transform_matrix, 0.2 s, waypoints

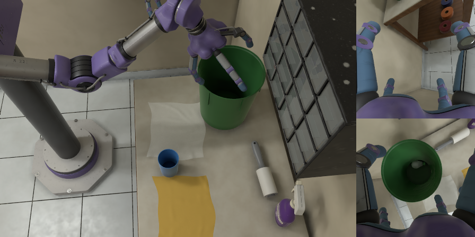R 828 -225 355, 51 -6 -86, -82 -34 -46, 174, tips 0 -97 179, 146 0 158, 0 97 179, -146 0 158. L 684 346 99, 42 -70 -57, -84 -54 5, 195, tips 0 110 179, 110 0 179, 0 -110 179, -110 0 179. Camera 627 -897 1214, 3 48 -87, 100 -9 -1
right matrix: 0.264 -0.821 0.506 0.828 -0.939 -0.338 -0.060 -0.225 0.221 -0.459 -0.861 0.355; gripper: 0.174; thumb: 0.000 -0.097 0.179; index: 0.146 0.000 0.158; middle: 0.000 0.097 0.179; ring: -0.146 0.000 0.158
left matrix: 0.344 -0.841 0.417 0.684 -0.463 -0.538 -0.704 0.346 0.817 0.049 -0.574 0.099; gripper: 0.195; thumb: 0.000 0.110 0.179; index: 0.110 0.000 0.179; middle: 0.000 -0.110 0.179; ring: -0.110 0.000 0.179

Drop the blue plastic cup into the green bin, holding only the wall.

right matrix: 0.073 -0.872 0.483 0.802 -0.993 -0.111 -0.050 -0.256 0.097 -0.476 -0.874 0.350; gripper: 0.158; thumb: 0.000 -0.092 0.179; index: 0.146 0.000 0.157; middle: 0.000 0.085 0.179; ring: -0.146 0.000 0.157
left matrix: 0.344 -0.841 0.417 0.684 -0.463 -0.539 -0.704 0.346 0.817 0.049 -0.575 0.099
